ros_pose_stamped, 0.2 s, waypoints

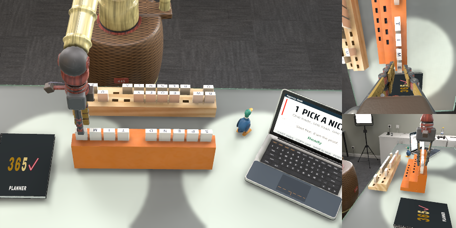R 703 -129 195, 0 0 -100, 100 -6 0, 28. Camera 1821 -1 1590, -63 9 -77, 8 100 4
pose: {position: {x: 0.7026, y: -0.1290, z: 0.1952}, orientation: {x: 0.729, y: 0.684, z: -0.001, w: 0.002}}
gripper: {position: 0.0280}

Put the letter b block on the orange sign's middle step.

pose: {position: {x: 0.6946, y: -0.1112, z: 0.2191}, orientation: {x: 0.729, y: 0.684, z: -0.001, w: 0.002}}
gripper: {position: 0.0279}
